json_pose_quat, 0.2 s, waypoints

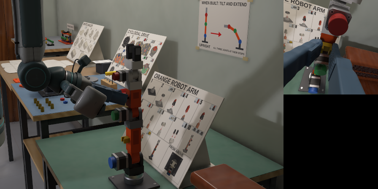R 453 -345 279, 93 -8 -36, -8 -100 1, 19. Base. Camera 56 -1235 567, 44 85 -27, 89 -46 0
{"arm": {"position": [0.453, -0.345, 0.279], "rotation": [0.026, 0.824, -0.029, 0.565], "gripper": 0.019}, "base": [0.000, 0.000, 0.000]}

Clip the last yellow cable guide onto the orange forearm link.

{"arm": {"position": [0.458, -0.344, 0.279], "rotation": [0.024, 0.824, -0.028, 0.566], "gripper": 0.000}, "base": [-0.001, 0.001, 0.000]}
